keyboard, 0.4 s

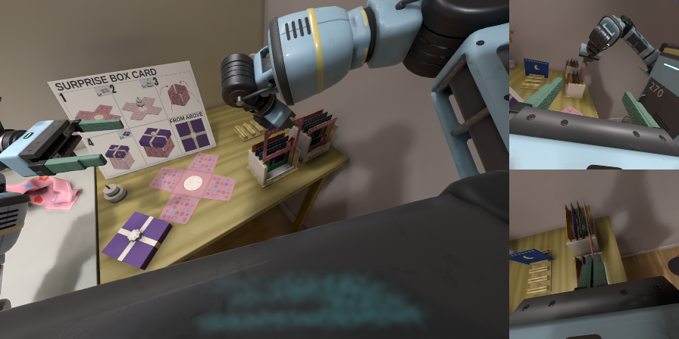R 97 284 413, 61 70 38, 53 0 -85, 2. L -292 219 261, 96 7 25, 26 -6 -96, 110. Base. Camera 515, 0 76 65, 100 0 0

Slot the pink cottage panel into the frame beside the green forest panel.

R> f19 x2
